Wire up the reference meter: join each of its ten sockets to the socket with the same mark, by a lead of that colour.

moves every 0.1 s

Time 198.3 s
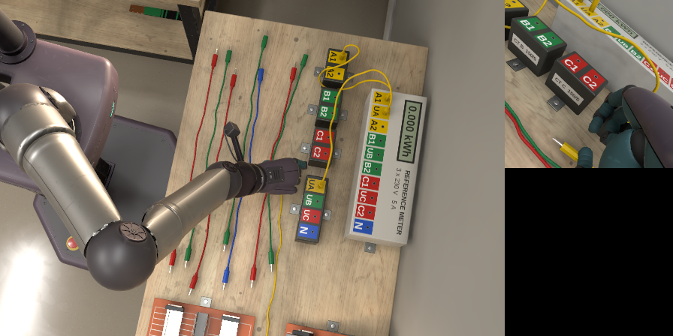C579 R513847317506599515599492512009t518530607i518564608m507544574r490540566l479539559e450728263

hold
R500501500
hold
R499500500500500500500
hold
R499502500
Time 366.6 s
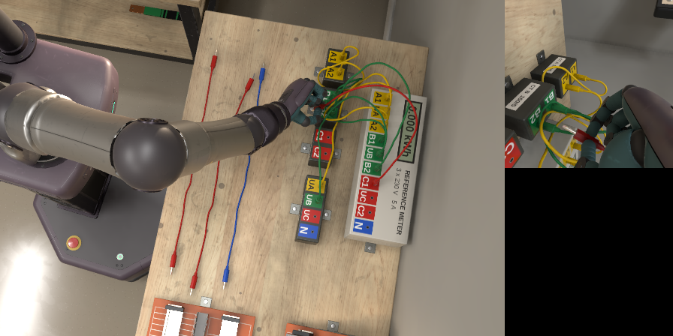C579 R535822345582557494505504600000t518538605i519557608m506545563r490543556l478542551e463709295

R511496475501467472500
R511500475504467473500
R510504476506468474500t502523485i506475477
R507510481505472480500
R504513486504479485500
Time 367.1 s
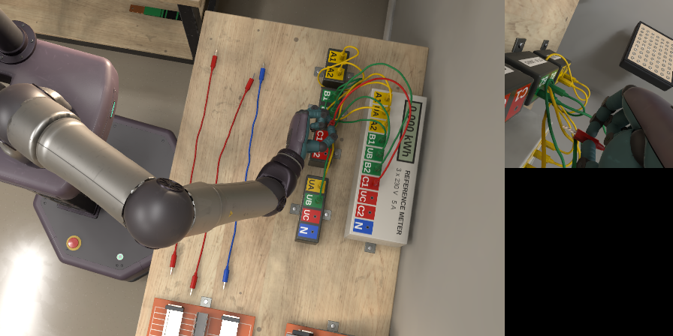C579 R540822337591524534464505593000t518537605i519557608m506545563r490543556l478542551e463726278

R501510492503488492500
hold
hold
R499500500
hold
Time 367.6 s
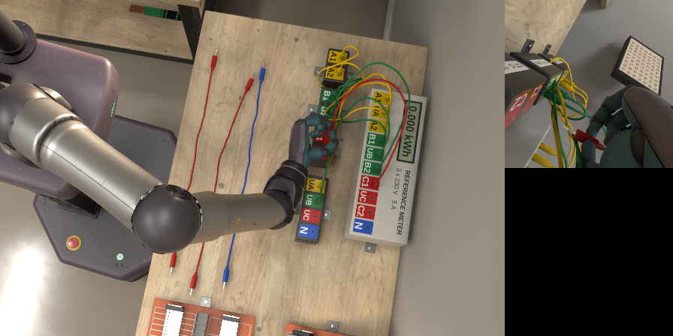C579 R540824336589519541457505590000t518537605i519557608m506545563r490543556l478542551e465732276

hold
Rt504526481i506474478
hold
hold
hold
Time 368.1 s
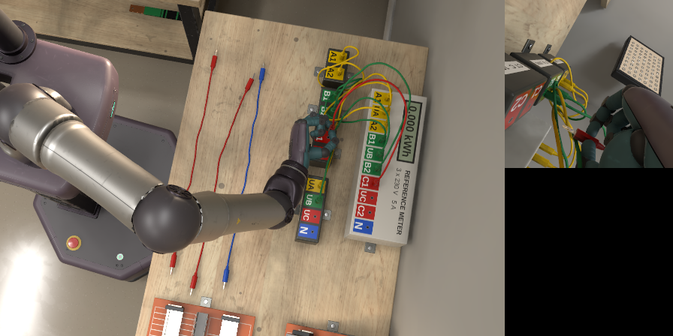C579 R540824336589519541458505590000t518538605i519557609m506545563r490543556l478542551e465732276

hold
hold
hold
hold
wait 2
R499503500
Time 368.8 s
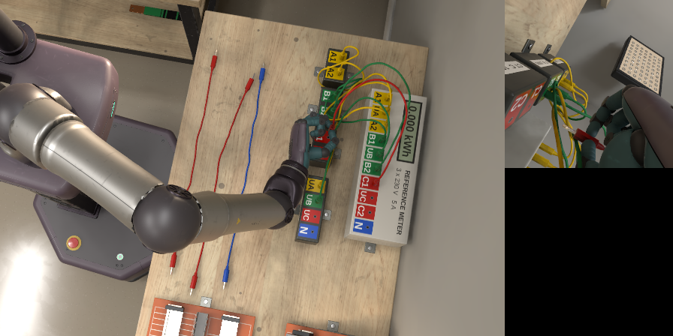C579 R540824336589519541458505590000t518538605i519557609m506545563r490543556l478542551e465732276

R499508500
R499517500500499500500
R499524500
R499524500
R499520500
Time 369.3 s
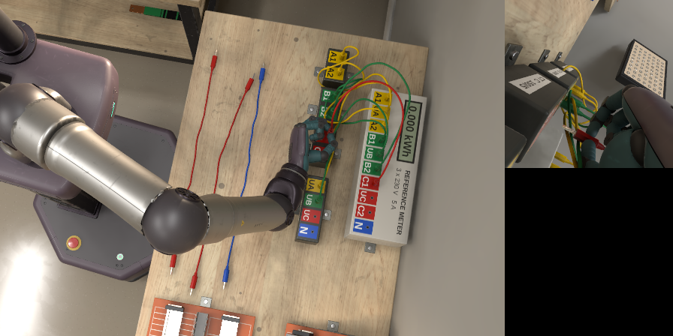C579 R541831336589519542457505590000t518538605i519557609m506545563r490543556l478542551e468738276

R499514501
R499511500
hold
R499503500
hold
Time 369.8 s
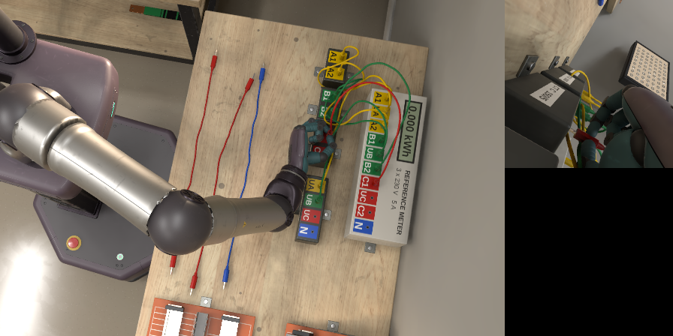C579 R541835336589519542457505590000t518538605i519557609m506545563r490543556l478542551e469742276

hold
hold
R499502500
R499504500
R499507500
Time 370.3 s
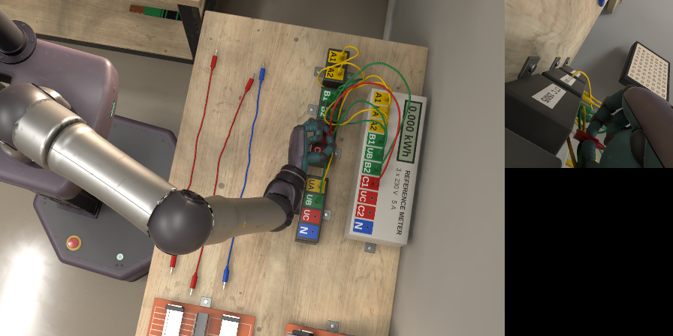C579 R540836336589519542457505590000t518538605i519557609m506545563r490543556l478542551e469743276

R499509499
R499512499
R499512500
R498513500
R498514500
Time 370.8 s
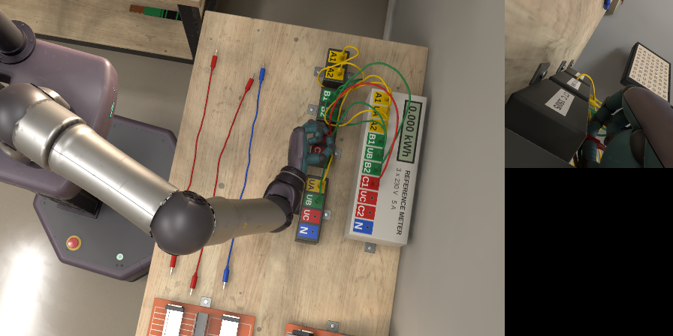C579 R540839336589519542457505590000t517538605i518557609m506545563r490543556l478542551e470746276

hold
hold
R499504500
R499498500
R499497500
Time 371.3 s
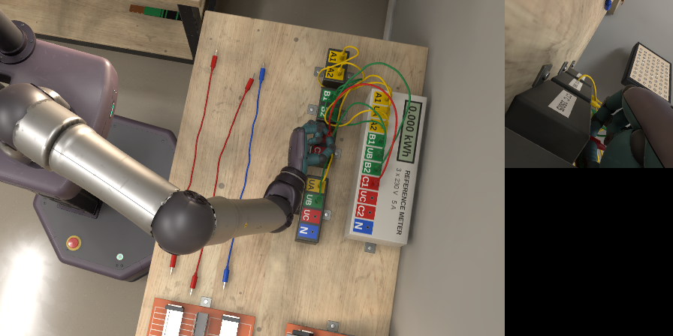C579 R540839336589519542457504590000t517538606i519557609m506545563r490543556l478542551e470746277

hold
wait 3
Ri506473478
R498499500t503519488i505480485m500499502r500499502l500499501
R498499499t501505496i501495494m500499506r500498506l501499503
R496498498t500493500i499506499m500499510r500498505l501498507
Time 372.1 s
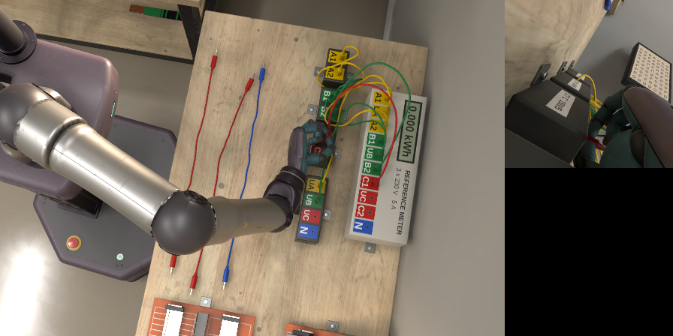C579 R540839336589519542457505590000t518537606i518558608m506544567r490541560l478541553e470745276

R490494494500499501500t500491501i499508499r500498507l501499505
R480490489499498503500t499491502i499508500r500499505l500499503
R467486479496495508500t499493501i499504500m500500502l500500502
R455485470493492513500t500497500i500501500
R446486461489488518500t500501500r500500501l500500502
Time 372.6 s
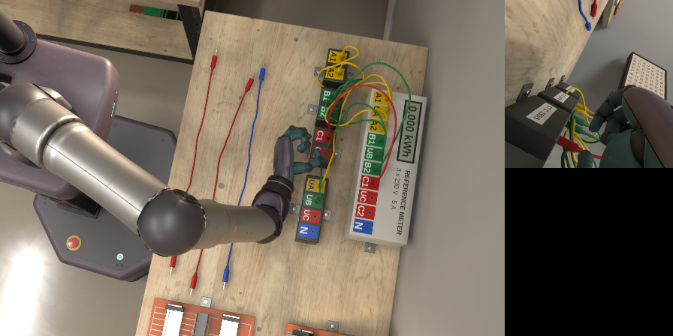C579 R531835331585527545453505588013t517527607i517565607m507544574r490540566l479540558e466736275

R441488455486486521500
R440492453484483524500t500502500
R440495452482482525500i500499500
R442498453480482525500e496469525
R443499454478482524500
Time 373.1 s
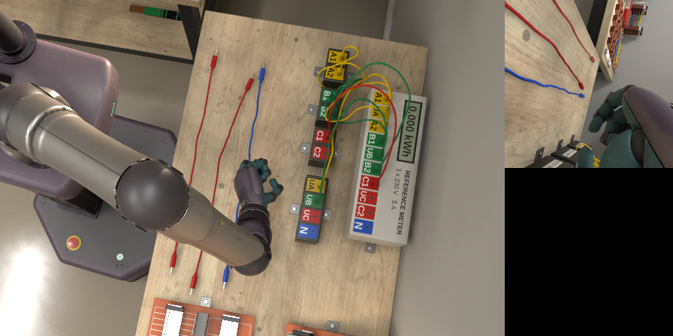C579 R504834311557564551431503572010t517529607i518565607m507544574r490540566l478539559e462718283

R445501454476482522500
R446502455475481521500
R447505456474481520500e510490538
R448506457473481519500e518497550
R448508458472481517500e524505562
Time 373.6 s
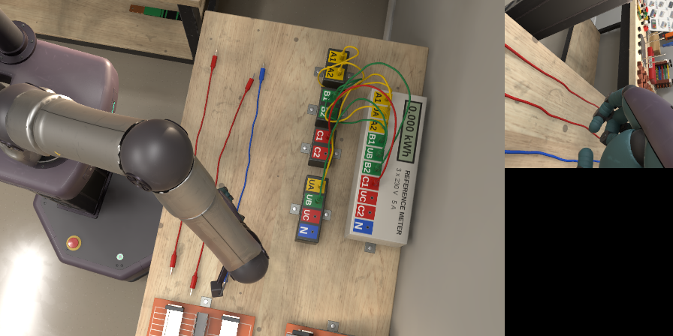C579 R482836295526589537416503554010t517529607i518564607m507544574r490540566l478539559e465712296

R449509459471481516500e528514571
R450512459470481514500e528524576
R451513459470481512500e527535578
R453517460471481510500e526547578
R456519463472482508500e522558575
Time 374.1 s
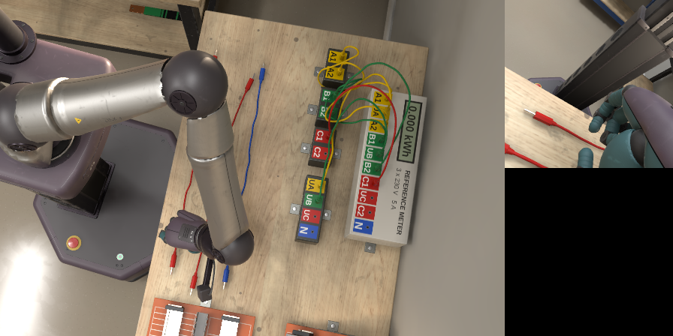C579 R459843276501600499404501527010t517529607i518564607m507544574r490540566l478539559e476721325

R466521470477486506500e517558561
R476520479483490504500e511548541
R487515487
R493508493495497501500
hold
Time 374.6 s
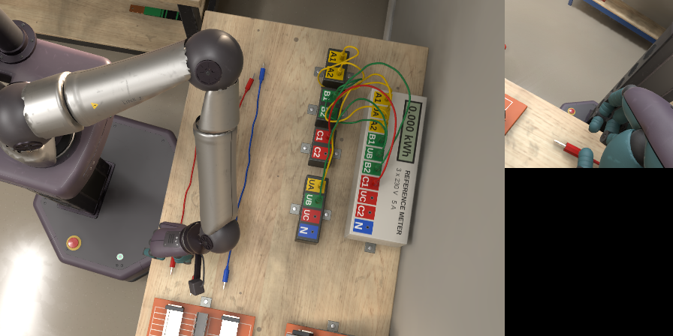C579 R451849268497598480401500516010t517529607i518564607m507544574r490540566l478539559e481738340

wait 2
R499500500
hold
R499501500
hold
R499501500
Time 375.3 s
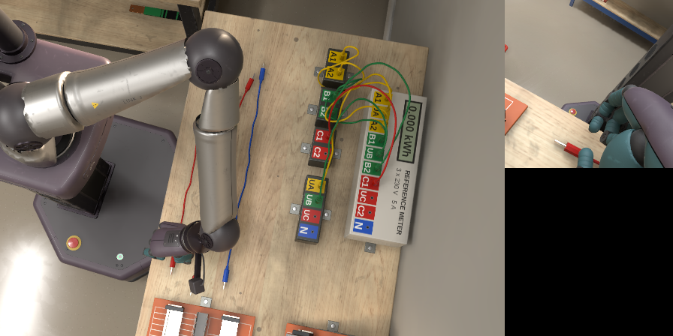C579 R451849268497598479401500516010t517529607i518564607m507544574r490540566l478539559e481738341

hold
hold
R499504500
R499509500
R500518500
R500524500500501500500
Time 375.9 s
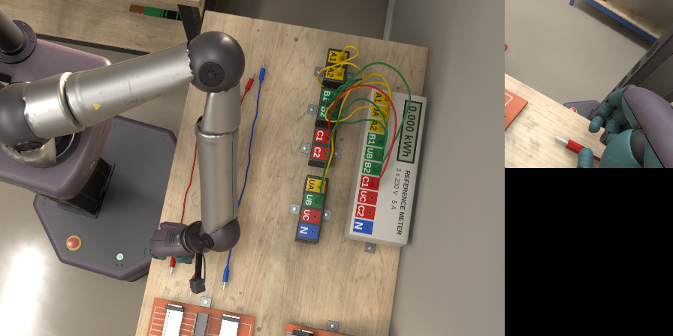C579 R451853269497598480401500516010t517529607i518564607m507544574r490540566l478539559e482740340

R500524500
R500520500
R499512500
R499506500
hold
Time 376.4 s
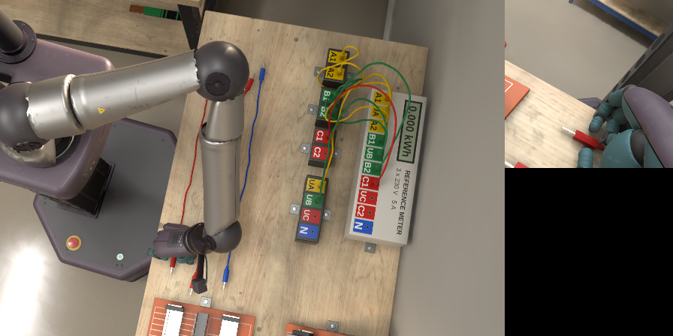C579 R451859269497598479401500516010t517529607i518564607m507544574r490540566l478539559e483746339

Rt500504500i500495501
hold
Rt500504500
Rt500503500i501494500
Ri501494500
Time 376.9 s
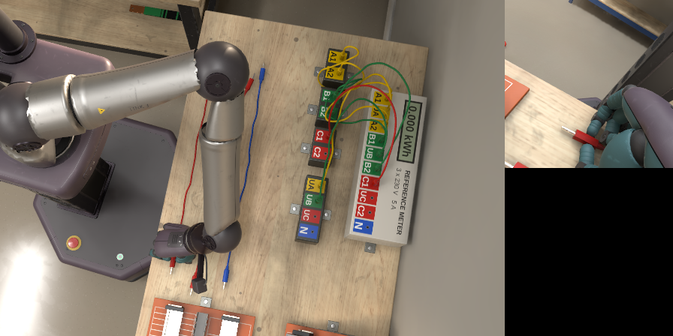C579 R451859269497598479401500516003t517534607i518559609m507544574r490540566l478539559e483746339

Ri501494499
Rt501503497i501495496r500500499
Rt502515491i503486490m500500498r500500497l501500498
Rt504524483i505479483m500500497
Rt504525482i506478482m500500497r500500497l501500497
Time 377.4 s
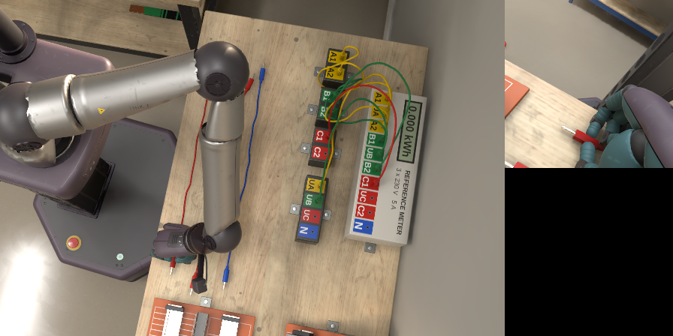C579 R451859269497598480401500516000t519536605i519555607m507544571r490540564l479540557e483746339

R499498499t503526482i506476481m500500497r500500497
R499490499m500500497r500500497l500500498
R499481499m500500497r500500497l500500498
R499473500i506475480m500500497r500500497l500500498
R499471500
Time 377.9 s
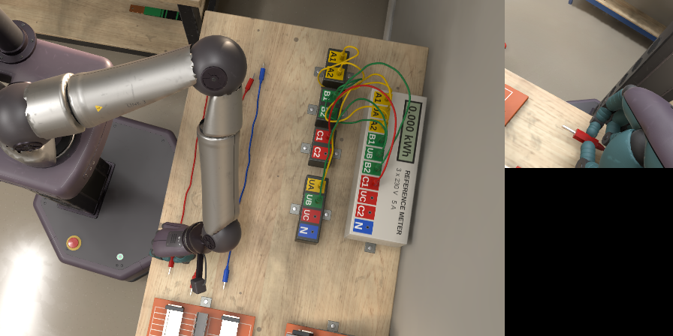C579 R451853269497598480401500516000t518536605i519556608m507544567r490540559l479540554e482743340

R499479500m500500497r500501498l500501498
hold
hold
Rm500501498r499501498l500501499
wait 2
Rr500502499l500501499
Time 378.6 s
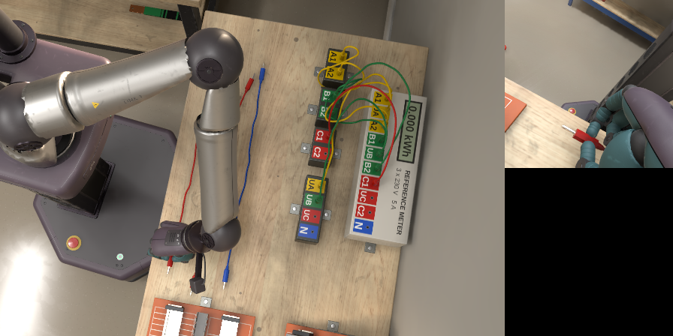C579 R451850269497598479401500516000t518536605i519556608m507545563r490541556l478541552e481739341

R499494500501503498500
R501484500503507494500
R509470502506513487500
R521457505510519480500
R536450510513522475500
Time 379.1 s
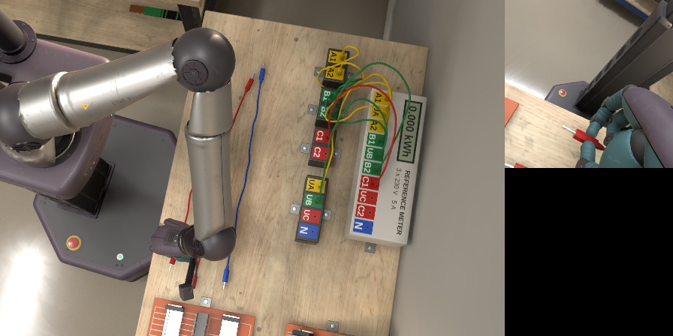C579 R456840270509599486406513532000t518536605i519556608m507545563r490543556l478542551e478728336

R549450514515522473500
R559454517516520474500
R565459519517518475500
R569465520517517477500
R572469521518516478500
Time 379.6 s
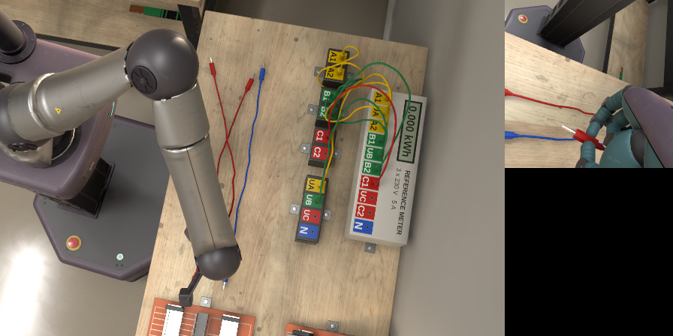C579 R479824277538592498425532558000t518536605i519556608m507545563r490543556l478542551e467707327

R573474522519514479500
R574477523521513479500
R575480523523512480500
R576483523524511480500
R576486523525509481500
